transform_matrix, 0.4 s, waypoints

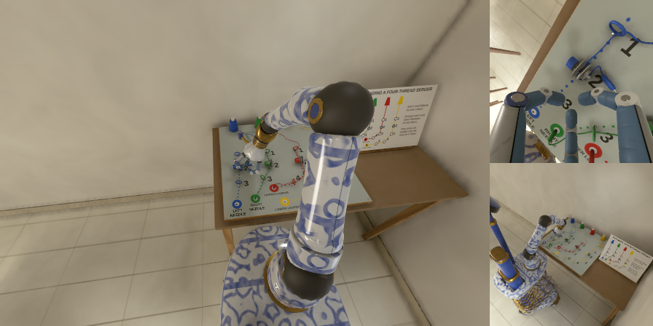R 479 89 833, -5 37 -93, 14 -92 -38, 22, tips 0 -19 132, 17 10 133, -16 9 133. Base. Head -6 51. Camera 15 142 1456, 62 -7 -78, -11 -99 0
matrix: 0.988 0.144 -0.049 0.479 0.152 -0.915 0.374 0.089 0.009 -0.377 -0.926 0.833; gripper: 0.022; thumb: 0.000 -0.019 0.132; index: 0.017 0.010 0.133; middle: -0.016 0.009 0.133
base: 0.000 0.000 0.000
head: -0.113 0.897

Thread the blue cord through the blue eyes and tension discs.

matrix: 0.988 0.144 -0.049 0.482 0.152 -0.915 0.374 0.089 0.009 -0.377 -0.926 0.833; middle: -0.017 0.010 0.132
base: -0.001 0.000 0.000
head: -0.111 0.897
